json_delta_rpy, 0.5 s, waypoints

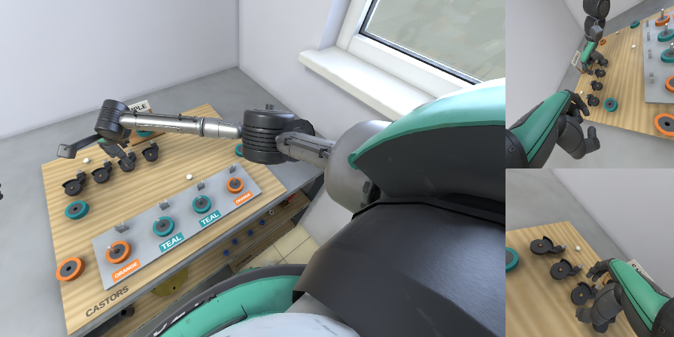R 618 48 64, -1 1 -100, 95 32 -1, 62, tips 15 8 124, 24 85 126, 6 85 126, -10 40 66, -22 39 60. L 519 288 155, -1 -1 -100, -64 77 0, 12, tips 17 -28 107, 17 -66 108, 7 -44 74, -10 -40 66, -22 -39 59. Base. Camera 96 -43 554, 45 -37 -81, -58 -82 5

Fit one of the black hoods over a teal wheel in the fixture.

{"right": {"position": {"x": 1.5, "y": -0.1, "z": -8.6}, "rotation": {"roll": 0.0, "pitch": -0.6, "yaw": 0.0}, "thumb": {"thumb_x": -0.1, "thumb_y": 0.2, "thumb_z": 0.0}, "index": {"index_x": 0.0, "index_y": 0.2, "index_z": 0.0}, "middle": {"middle_x": 0.0, "middle_y": 0.1, "middle_z": 0.0}, "ring": {"ring_x": 0.0, "ring_y": 0.0, "ring_z": 0.2}, "little": {"little_x": 0.2, "little_y": 0.0, "little_z": 0.0}}, "left": {"position": {"x": -0.1, "y": -0.3, "z": 0.5}, "rotation": {"roll": -0.1, "pitch": -0.3, "yaw": -0.3}, "thumb": {"thumb_x": 0.0, "thumb_y": 0.5, "thumb_z": -0.2}, "index": {"index_x": 0.6, "index_y": -0.2, "index_z": 0.0}, "middle": {"middle_x": 0.0, "middle_y": 0.4, "middle_z": -0.2}, "ring": {"ring_x": -0.1, "ring_y": -0.4, "ring_z": -0.3}, "little": {"little_x": 0.3, "little_y": 0.0, "little_z": -0.1}}, "base": {"forward": -0.1, "left": 0.1, "turn_left": 0.0}}
